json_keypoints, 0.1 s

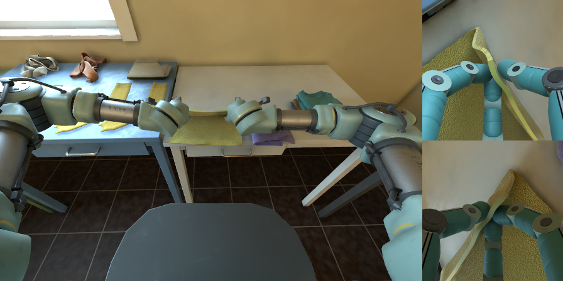R 623 -97 869, 82 0 -57, -57 0 -82, 1, tips 0 -11 145, 5 6 144, -6 5 144. L 622 116 869, 82 0 -57, 57 1 82, 2, tips 0 14 145, 6 -4 143, -5 -3 142. Base. Head 0 49. Camera 105 0 1293, 66 0 -75, 0 -100 0
{"right": {"points": [524.8, -97.5, 937.2, 629.3, -96.9, 877.4, 617.1, -96.9, 859.9], "thumb": [0.0, -10.9, 145.5], "index": [4.7, 5.5, 144.3], "middle": [-6.3, 4.6, 144.1]}, "left": {"points": [523.9, 115.6, 937.4, 628.7, 116.1, 877.9, 616.2, 115.9, 860.0], "thumb": [0.0, 14.0, 145.5], "index": [5.7, -4.4, 143.3], "middle": [-4.8, -2.5, 142.2]}, "base": [0.0, 0.0, 0.000], "head": [-0.001, 0.850]}

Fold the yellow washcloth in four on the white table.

{"right": {"points": [511.9, -95.9, 933.1, 616.0, -95.4, 872.7, 604.6, -95.4, 856.3], "thumb": [0.0, -1.0, 139.9], "index": [-5.9, -3.5, 136.7], "middle": [5.2, -3.3, 136.3]}, "left": {"points": [513.4, 117.2, 933.8, 617.6, 117.8, 873.6, 606.2, 117.6, 857.1], "thumb": [0.0, 3.1, 139.9], "index": [-3.2, 1.6, 137.1], "middle": [2.8, 1.9, 137.7]}, "base": [-0.2, 0.0, 0.000], "head": [-0.001, 0.848]}
